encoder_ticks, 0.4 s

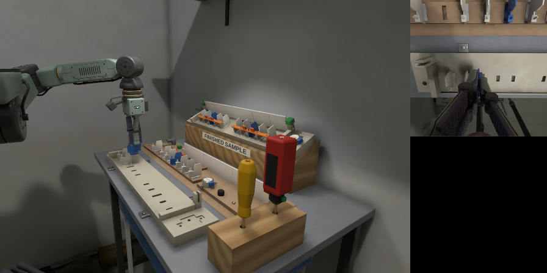R joints -81 100 75 126 74 96 138, 585 108 106, 1 0 -100, -8 -100 -1, 2. Torso joints 618. Base. Camera 276 -690 339, 59 76 -26, 79 -61 1
1123,3182,2905,3483,2892,3136,3613,2,618,0,0,2048

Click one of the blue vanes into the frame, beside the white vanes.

1107,3158,2939,3537,2921,3112,3585,0,618,0,0,2048
